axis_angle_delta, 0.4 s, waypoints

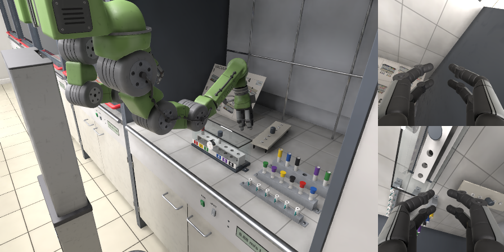R 634 -136 173, 13 -19 -97, 83 56 0, 24, tips 18 -20 147, 18 20 147, -18 19 146, -18 -19 146. L 509 443 266, 37 20 -91, -50 87 -1, 29, tips 18 22 147, 18 -23 146, -18 -22 146, -18 22 146. Base. Camera -170 -800 695, 53 72 -46, 80 -60 -1

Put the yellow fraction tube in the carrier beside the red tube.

right position: 5.6 -14.3 -3.3; rotation: 0.00 -0.01 1.00 24.0; gripper: 2.3; thumb: 0.0 0.0 0.0; index: 0.0 0.0 0.1; middle: 0.0 0.0 0.0; ring: 0.0 0.0 0.0
left position: 0.0 -0.1 0.0; rotation: 0.94 0.32 0.12 0.1; gripper: 2.9; index: 0.0 0.0 0.0; middle: 0.0 0.1 -0.1; ring: 0.0 -0.1 -0.1
base: 0.0 0.0 0.0
